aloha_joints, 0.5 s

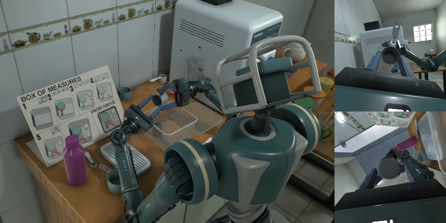R joints 44 15 -31 96 -80 62 56, 476 59 243, 0 100 -8, -20 -8 -98, 74. L joints 15 16 -4 108 -62 57 -88, 465 92 244, 26 -88 39, -85 -40 -33, 49. Torso joints 329. Base. Camera -424 603 956, 68 -44 -59, -50 -86 6
[0.270, 0.277, -0.061, 1.881, -1.082, 0.994, -1.534, 0.44, 0.770, 0.264, -0.538, 1.682, -1.394, 1.081, 0.972, 0.67, 0.329, 0.000, 0.000, 0.000]

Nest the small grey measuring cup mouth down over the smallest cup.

[0.270, 0.281, -0.060, 1.879, -1.081, 0.994, -1.529, 0.38, 0.773, 0.263, -0.538, 1.677, -1.393, 1.082, 0.970, 0.37, 0.329, 0.000, 0.000, 0.000]
